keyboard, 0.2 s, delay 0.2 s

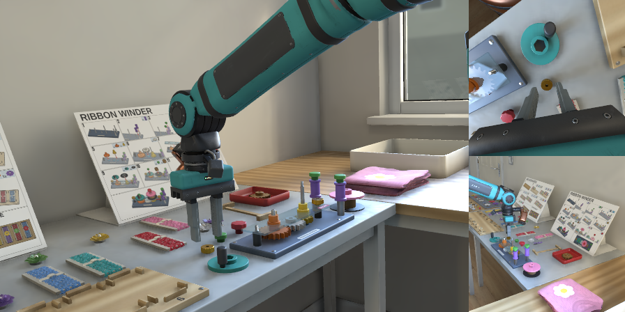R -68 270 879, 0 100 0, -83 0 -55, 35. Camera 311, -1 15 99, 100 6 0

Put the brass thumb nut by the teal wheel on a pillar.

> f9
